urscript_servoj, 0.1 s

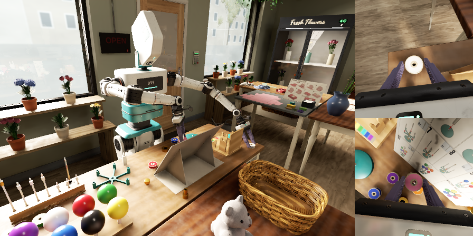R joints 95 5 -106 102 -101 68 -113, 394 72 132, 18 12 -98, 55 -83 0, 55. L joints 69 57 -104 47 121 -23 -25, 630 561 19, 60 0 -80, 0 -100 0, 64. Torso joints 402. Base. Camera 1174 -702 733, -68 63 -38, 67 74 3
servoj([1.6569, 0.0843, -1.8489, 1.7865, -1.7546, 1.1932, -1.9715]) # right
rq_move(146) # right
servoj([1.2044, 0.9871, -1.8152, 0.8277, 2.1084, -0.4080, -0.4383]) # left
rq_move(127) # left
set_torso([0.402])
set_base([0.000, 0.000, 0.0000])

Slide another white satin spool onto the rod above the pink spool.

servoj([1.6329, 0.0783, -1.8705, 1.7752, -1.7820, 1.1737, -1.9745]) # right
rq_move(120) # right
servoj([1.2055, 0.9873, -1.8167, 0.8288, 2.1072, -0.4079, -0.4360]) # left
rq_move(161) # left
set_base([0.000, 0.000, 0.0001])
